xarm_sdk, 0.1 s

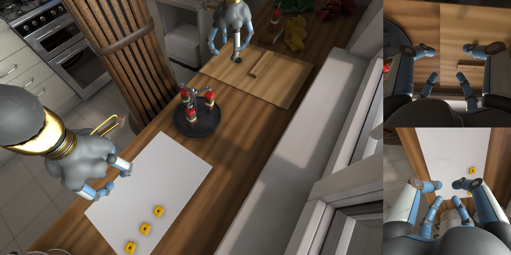R 624 -408 190, 0 0 -100, 73 -68 0, 42, tips 0 -31 179, 30 0 179, 0 31 179, -31 0 179. L 487 213 167, 0 -1 -100, -86 50 -1, 96, tips 0 63 179, 52 0 179, 0 -52 179, -52 0 179. Camera 904 -294 637, -44 26 -86, 66 74 -11
right.set_servo_cartesian([624.1, -407.9, 190.1, -179.9, -0.2, 47.0])
right.set_gripper_position(181)
right.move_thumb(0.0, -30.5, 178.9)
right.move_index(30.3, -0.4, 178.9)
right.move_middle(-0.1, 30.7, 179.1)
right.move_ring(-30.8, -0.1, 178.8)
left.set_servo_cartesian([486.6, 212.9, 167.3, -179.6, -0.2, -120.2])
left.set_gripper_position(418)
left.move_thumb(0.0, 63.4, 178.9)
left.move_index(51.8, -0.1, 179.0)
left.move_middle(0.1, -52.2, 178.9)
left.move_ring(-51.7, 0.1, 178.8)

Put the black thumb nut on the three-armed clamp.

right.set_servo_cartesian([624.0, -408.0, 189.9, -180.0, 0.0, 47.0])
right.move_thumb(0.0, -30.7, 178.9)
right.move_index(30.2, -0.4, 178.5)
right.move_middle(-0.1, 30.6, 179.1)
right.move_ring(-30.9, -0.1, 178.8)
left.set_servo_cartesian([478.2, 249.4, 142.9, -179.9, 0.3, -111.7])
left.set_gripper_position(325)
left.move_thumb(0.0, 51.4, 178.9)
left.move_index(39.8, -0.1, 179.0)
left.move_middle(0.1, -40.2, 178.9)
left.move_ring(-39.7, 0.2, 178.8)
